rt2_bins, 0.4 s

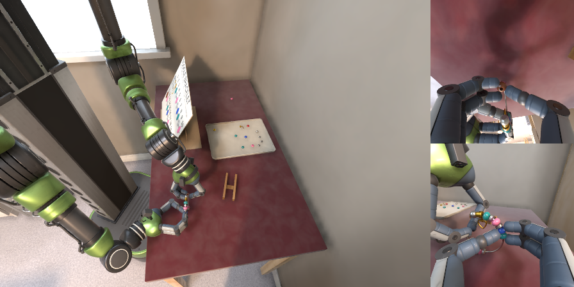R 465 -97 64, 80 60 1, 59 -79 16, 5, tips 0 -11 128, 12 11 130, -12 11 131. L 438 -39 45, 9 -25 -97, 99 13 6, 5, tips 0 13 129, 12 -13 132, -12 -7 130. Base. Camera 625 -303 732, -20 61 -77, 94 35 2

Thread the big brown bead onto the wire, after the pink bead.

0 128 128 128 128 128 128 255 128 128 128 128 128 128 128 128 128 128 126 122 128 128 128 251 128 128 128 128 128 128 128 128 128 128 128 128
